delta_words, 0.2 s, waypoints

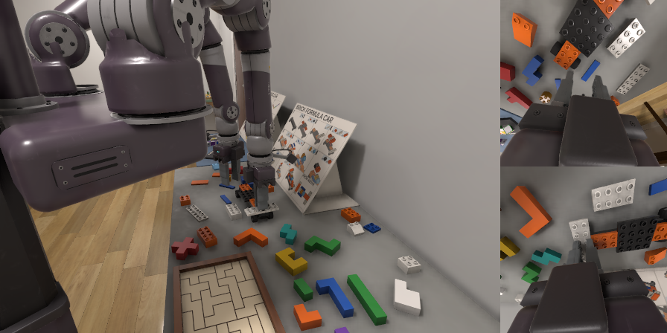R 19 392 705, 0 100 0, -32 0 95, 13. L -75 371 839, 0 100 0, -66 0 -76, 39. Base. Camera 447, -1 37 93, 100 3 0

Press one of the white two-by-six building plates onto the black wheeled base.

R right 0 tipaway 0 L up 1 B500500500
